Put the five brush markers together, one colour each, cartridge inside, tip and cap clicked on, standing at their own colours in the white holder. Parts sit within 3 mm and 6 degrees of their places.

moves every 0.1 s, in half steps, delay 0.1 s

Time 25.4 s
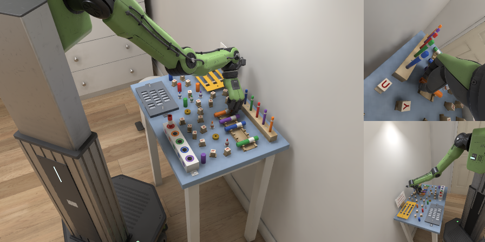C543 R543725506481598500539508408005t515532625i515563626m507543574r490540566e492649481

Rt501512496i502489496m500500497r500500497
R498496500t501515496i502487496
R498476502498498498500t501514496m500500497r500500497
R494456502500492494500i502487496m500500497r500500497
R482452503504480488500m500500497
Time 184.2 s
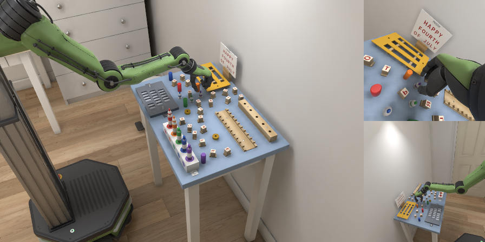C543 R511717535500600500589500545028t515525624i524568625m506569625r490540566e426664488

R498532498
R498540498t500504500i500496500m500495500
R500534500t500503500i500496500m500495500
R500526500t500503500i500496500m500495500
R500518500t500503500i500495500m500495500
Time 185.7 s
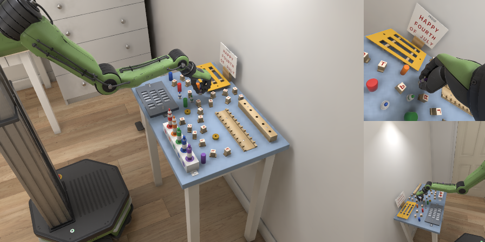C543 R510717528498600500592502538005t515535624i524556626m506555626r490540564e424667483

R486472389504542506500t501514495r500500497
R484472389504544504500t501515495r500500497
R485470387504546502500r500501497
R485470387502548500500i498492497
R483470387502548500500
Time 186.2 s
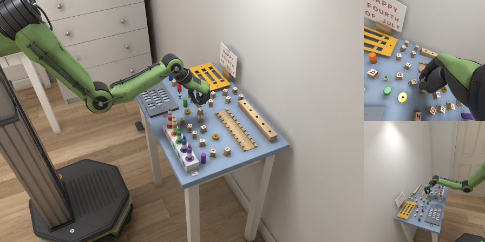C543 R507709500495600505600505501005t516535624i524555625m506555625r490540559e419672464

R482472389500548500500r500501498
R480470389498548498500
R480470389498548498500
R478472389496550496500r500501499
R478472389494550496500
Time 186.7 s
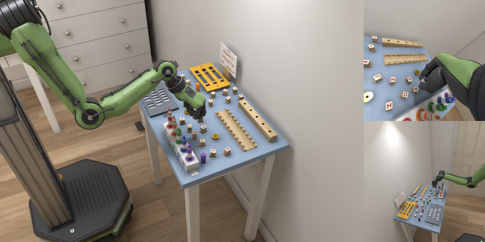C543 R503702472499600507591504460005t516535624i524555625m506555625r490542556e417670443

R476474389492550496500
R478474393490550496500
R480480401490546498500
R483486415488538500500
R488498445492522502500
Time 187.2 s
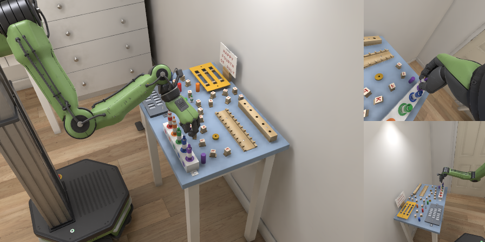C543 R498696444505600500566497425005t516535624i524555625m506555625r490543556e416663425

R495506478496506502500
R498508496
R500504500
R500502500500498500500
hold
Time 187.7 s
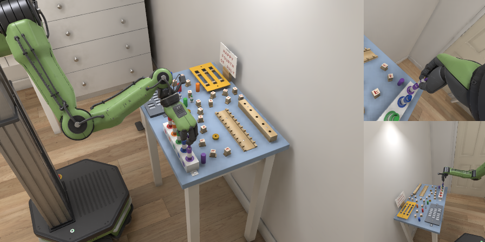C543 R497696437504600496559494419005t516535624i524555625m506555625r490543556e416661422

hold
Rt500515495r500501500
R500500502
hold
hold
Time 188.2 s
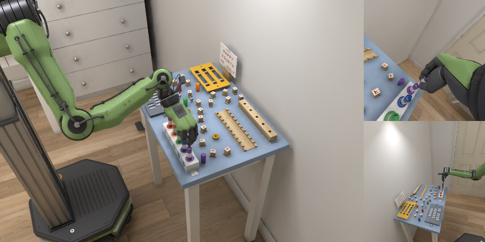C543 R497696437504600496559494420005t515535624i524555625m506555625r490543556e416661422

hold
R500502500
R500506498498496502500
R500508498498494504500
R500506498
R500506500500498500500
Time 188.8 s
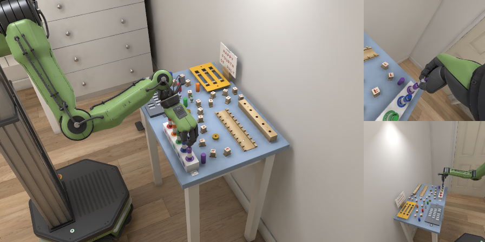C543 R497698437503600495561494421005t515535624i524555625m506555625r490544556e416661422

R500508500500496500500
R500510500500496500500
R500512500500496500500
R500512502500494500500
R500512502500494500500
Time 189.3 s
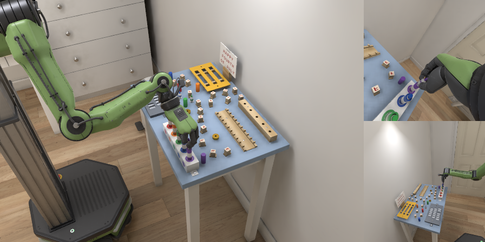C543 R497700437503600495564494423005t515535624i524555625m506555625r490544556e415661422

R500512500500496500500
R500512500500496500500
R500512500500494500500
R498512500
R498510500500498500500
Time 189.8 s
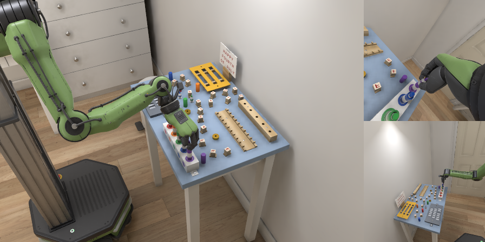C543 R497703437503600495567494426005t515535624i524555625m506555625r490544556e413662421

hold
hold
Rt500513495
R498502498t500506498i499496498m500496498
R498498498500502500500t500499500i500501500m500501500
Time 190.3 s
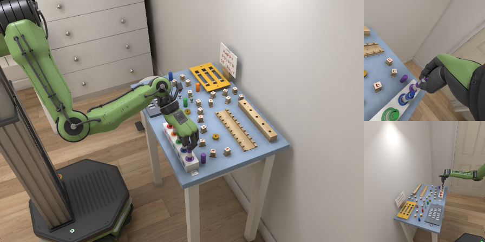C543 R497703437504600495568494427005t515535624i524555625m506555625r490544556e413662421

R500496500t500499500i500502500m500502500
R500490500t500498500i500503500m500503500
R500468502496500500500t500497500i500504500m500503500
R502446506494498498500t500491500i501511500m500511500r500499503
R511454536500486498500i500510500m500511500r500497506
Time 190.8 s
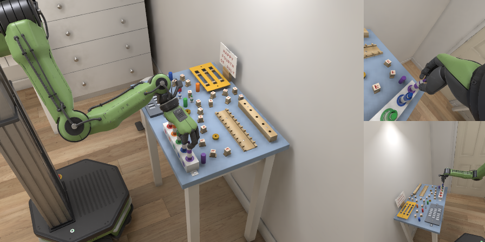C543 R497698437504600494567493427013t515531624i524560625m506559625r490544556e414661420

R519478569506472500500t500495500r500497507
R522504597508460506500i499503500m500503500r500498506
R519518613508452510500r500500504
R515528619505450514500
R511530619505450514500
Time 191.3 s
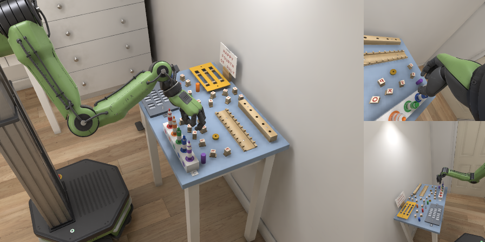C543 R501696458500600499587499450029t515525624i524569625m506569625r490540565e417666431

R509532618503452514500r500500501
R507532620503452514500
R507534620501452514500
R505534620502452512500
R503534620502452512500
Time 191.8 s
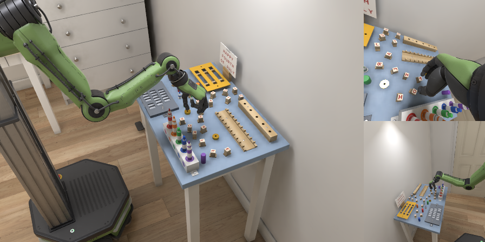C543 R502705488488599498599512491029t515525624i524569625m506569625r490541566e420671455

R501532620502452510500
R501532620502454510500
R499532618502456508500
R498528610502460504500
R494526594504468502500
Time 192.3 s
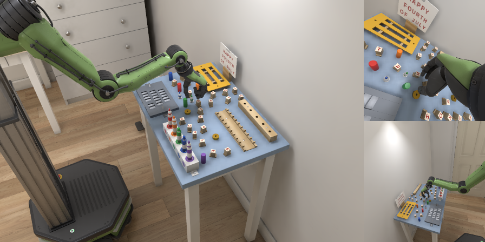C543 R501713518481598492593521531029t515525624i524569625m506569625r490541566e423668478

R496520558502482500500
R497516522
hold
R498504500
hold
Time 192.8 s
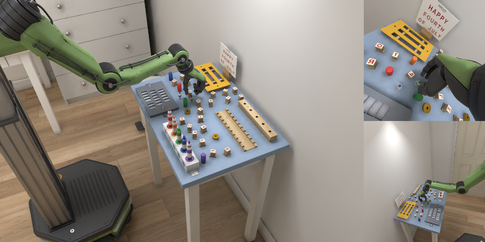C543 R501717528481598491589521541029t515525624i524569625m506569625r490541566e425666486

R500500502500500500500
R500502500t500503500i500497500m500496500
R500516500t500504500i500496500m500495500
R498530498i500496500m500495500
R498538500t500503500i500496500m500495500
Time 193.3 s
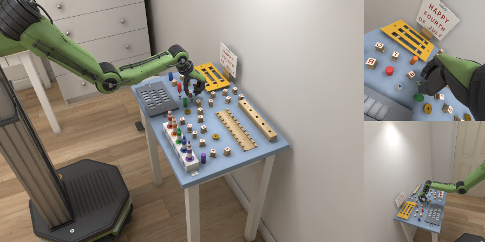C543 R501719528481598491589521542023t515527624i524566625m506565625r490541566e425666486

R500536500t500503500i500496500m500495500
R500526500i500496500m500495500
R500516500t500503500i500495500m500495500
R500508500t500503500i500495500m500495500
Rt500503500i500495500m500495500
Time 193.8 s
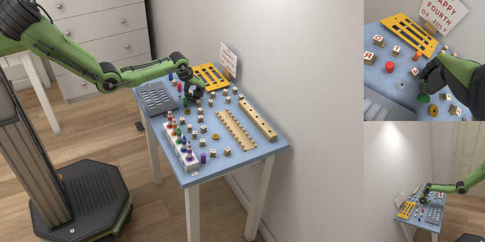C543 R500726528481598491589521541012t515531624i524560625m506558626r490541566e425666486

R500500500t500499500i500495500
R500496500i500495500m500500499
R498476500i500494500
R500450494t500506499i499499499m500497499
R501438468500512500500t501513497i498497498m500493498r500500497
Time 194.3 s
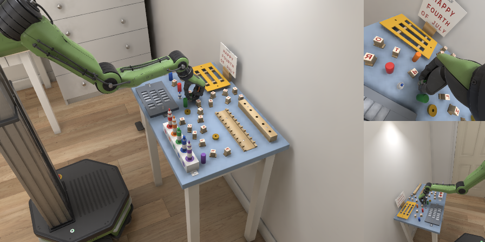C543 R500723528481598491589521542010t515530624i525553626m506556625r490541566e425666486

R501440438500524498500m500494498
R495450414502536498500i499495498r500500497
R490454400502542496500t501512496i499493497m499494497r500500497
R486458393502546494500t501513496m499493497
R482460393502546492500t501515495i498492497m499492496r500500497
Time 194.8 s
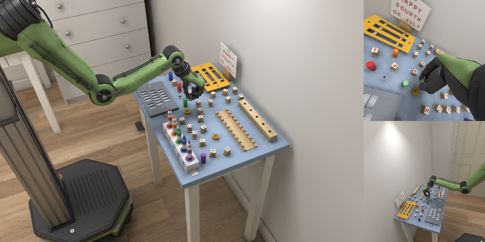C543 R500709509482598497597518517006t515534624i524555625m506554625r490541562e421670475

R480464393502546492500r500500497
R480464393500546490500t501515495
R478464393500548490500r500501497
R476464393498548490500
R472468395498548490500
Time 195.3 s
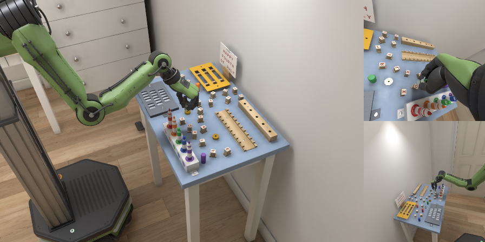C543 R495700482492600505597509475005t515534624i524555625m506553625r490541557e415673452

R470472397496546492500i498491496r500501499
R466482407494544496500
R465490421492536500500
R476502453494520500500
R491508482t501512497i498493498m500494497r500501500
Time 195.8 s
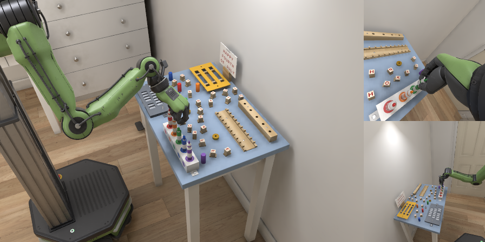C543 R488695459499600502582502442005t515534624i524554625m506553625r490542556e411668431

R500508498t500510497i498494498m500495497
R502504500
R500502502500498500500
R500502502
hold
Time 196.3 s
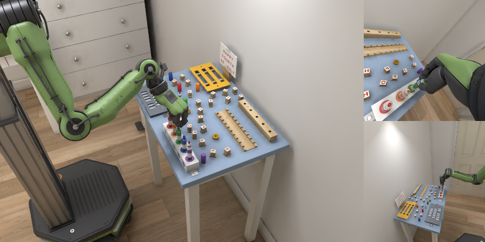C543 R488696458499600502581502442006t515533624i524555625m506553625r490543556e410668429

hold
R500500500
hold
R500500500498498502500
R502504498494490504500
R504506498492484504500
R504506498494486504500
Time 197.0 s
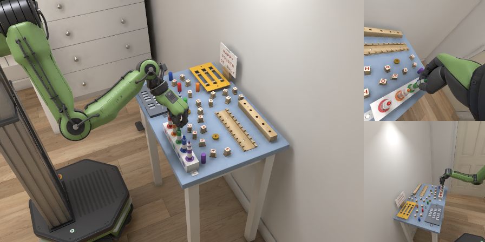C543 R488697458497600499584502446006t515533624i524555625m506553625r490543556e410668429

R500506500
R500508500500496500500
R500510500
R500510500500496500500
R498512500500496500500
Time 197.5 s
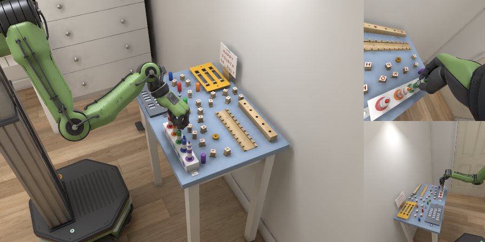C543 R488699458496600497587502451006t515533624i524555625m506553625r490543556e409668429

R498512500500496500500
R500512500500496500500
R500512502
R500512502500496500500
R500512500500496500500
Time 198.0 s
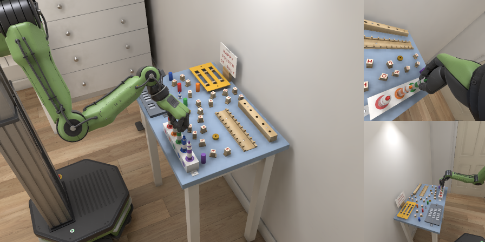C543 R488702458496600497589502454006t515533624i524555625m506553625r490543556e408669428

R500512500
Rt500513496m499494497
Rt500515495i499493497m499493497
Rt501515495i498492497
Ri498493497
R498504498t501507498i499497499m500497499
R498500498t500499500i501500500m500501500
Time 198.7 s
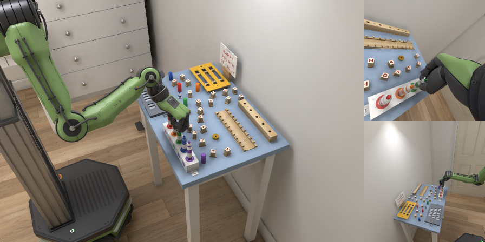C543 R488703458497600497589501455005t514534624i523554625m506553624r490543556e407669429

R500496498500502500500t500498500i500501500m500502500
R500496498t500497500i500503500m500503500
R500478500498502500500t500497500i500504500m500504500
R498452502496500498500t500492500i500512500m500513500r500499503
R501440524498492496500t500494500i500511500r500499505
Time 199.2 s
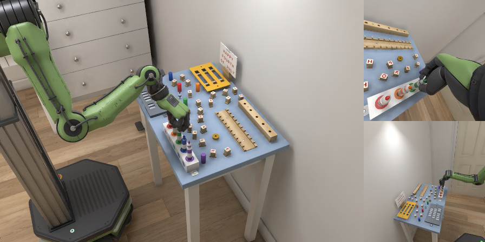C543 R488700458497600496589501454013t514529624i524559625m506557624r490543556e408668428

R502452558502478496500t500497500m501509501r500499505
R502476590506464500500t501500500r500499505
R506500610508454502500r500499504
R505522616506450502500m500501500r500498504
R505536618506448502500
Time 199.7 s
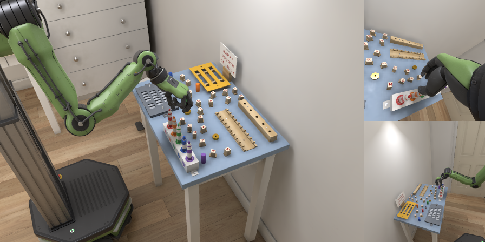C543 R489693477499600499598501480028t515525624i524568625m506568625r490541564e410672438

R503542616504450502500
R501544616504452502500
R499546616502452500500
R497546616500454500500
R497546616500456498500
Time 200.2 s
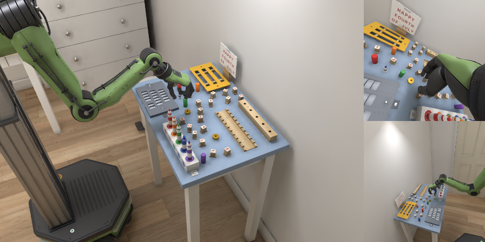C543 R489704506497600500597503523029t515525624i524568625m506569625r490540566e407677462

R495546614500458498500
R494546608500462496500
R494540600502468496500
R495532570502480496500
R497522534
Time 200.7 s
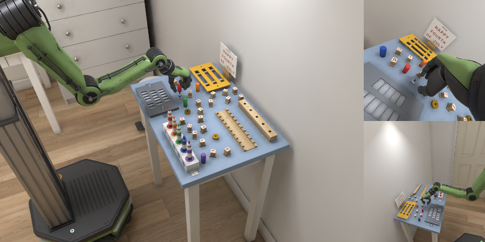C543 R487715533499600500584501554029t515525624i524569625m506569625r490540566e405676482

R498514508
R498506500500500500500
hold
hold
R498516500t500504500i500495500m500495500
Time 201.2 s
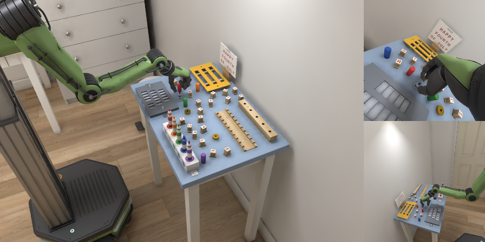C543 R487717535500600500583500555029t515525624i524569625m506569625r490540566e405675484

R498532500
R498540498i500495500m500495500
R500534498t500503500i500495500m500495500
R500526500t500503500i500495500m500495500
R500518500i500495500m500495500
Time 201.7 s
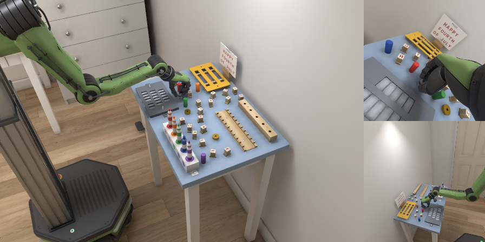C543 R487725535500600500583500555017t515530624i524562625m506562625r490540566e404676484

Rt500503500i500495500m500495500
Rt500503500i500495500m500495500
R500500500t500503500i500495500m500495500
R500496500t500499500i500494500m500497500
R500474500t500504499i499498499m500498499
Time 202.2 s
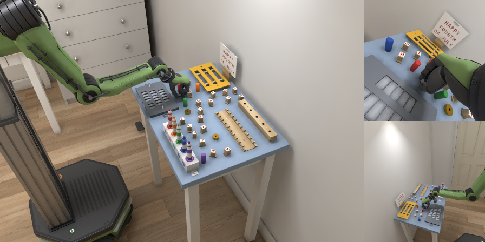C543 R487726535500600500583500555008t515532624i524555626m506555626r490540566e404676483

R500450494502502500500t501511497i498497498m500496497r500501498
R505440464502512500500t501517495i498496497m499494496r500500497
R511448428500522502500t501512496i499496498m499495497r500500497
R516456403500532502500i499495498r500500497
R516458393502540502500t501512496i498493498m500493497r500500497
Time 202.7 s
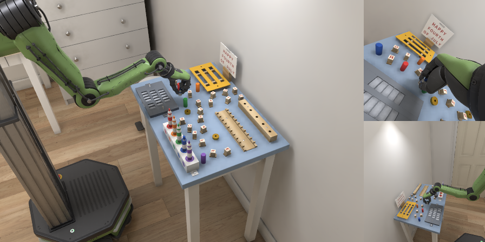C543 R488714525499600500589500546005t516534624i524555625m506555625r490540563e404677479

R517460389504544500500t501514495i498493497r500500497
R517462387502544500500i498492497m500492496r500501497
R517464385502546498500r500501497
R517466385502548498500
R515466386502548498500
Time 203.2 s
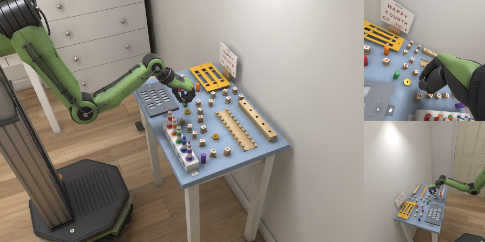C543 R493705497501600503600499508005t516534623i523554625m506555625r490541558e407677459

R513468386500548496500r500501499
R511468384500550496500
R507470384498552496500
R501472384498552496500t500514495r500501499
R491478388494550498500
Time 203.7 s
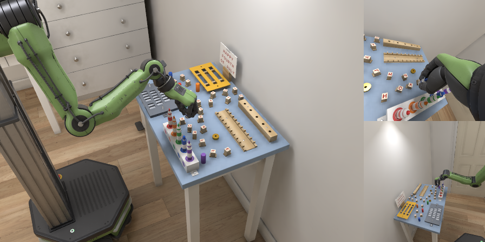C543 R496697468505600503594496465005t516534623i523554625m506555625r490542557e411671437

R478488397492546502500
R472496413492540504500
R480504447494522502500
R491508480
R500508498
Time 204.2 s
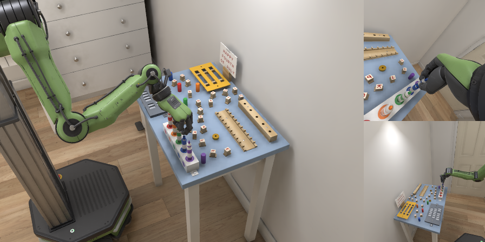C543 R492695448505600496578494438005t515534623i523554625m506555625r490543556e411664422

R500506500498498502500
hold
hold
hold
R500502502
R502506502502500498500
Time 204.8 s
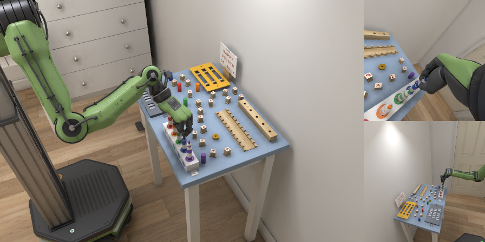C543 R492696447504600496579494439005t515534623i523554625m506555625r490543556e411664422

R502510500
R502508500
R500506500500498500500
R500508500500496500500
R500512500500496500500
